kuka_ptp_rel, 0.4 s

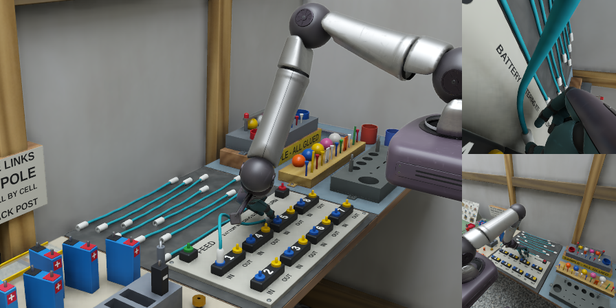R joints 5 80 29 97 68 -74 -82, 489 -12 36, -25 -65 -72, 96 -24 -11, 12, tips 15 28 124, 15 66 125, 7 43 74, -10 40 66, -21 39 60. Torso joints 891. Base. Camera -197 1218 714, 51 -79 -35, -83 -55 3

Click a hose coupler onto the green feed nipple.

PTP_REL {A1 -0.67, A2 1.86, A3 -0.59, A4 -0.20, A5 -3.32, A6 -2.25, A7 4.70}
GRIP(12.4)
